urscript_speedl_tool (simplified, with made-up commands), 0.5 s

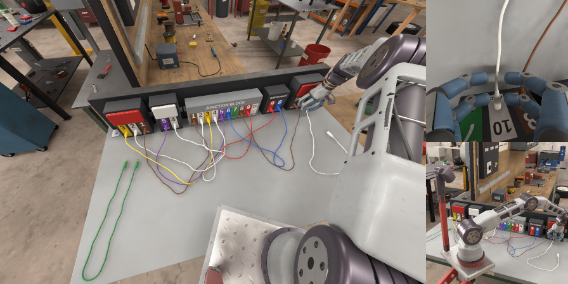R 519 553 615, -19 98 5, -96 -18 -19, 22, tips 19 -19 130, 18 18 130, -18 18 130, -18 -18 130. Base. Head 16 55. Camera 594, 0 82 57, 100 0 0

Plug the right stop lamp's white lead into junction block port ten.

speedl(in_tool([0.049, -0.012, -0.057, 0.02, 0.01, 0.00]), a=5)
rq_move(209)
set_thumb([-0.001, 0.002, 0.000])
set_index([0.000, -0.003, 0.001])
set_middle([0.000, 0.000, 0.000])
set_ring([0.000, 0.003, -0.001])
set_base([0.000, 0.000, 0.000])
set_head([0.00, 0.00])
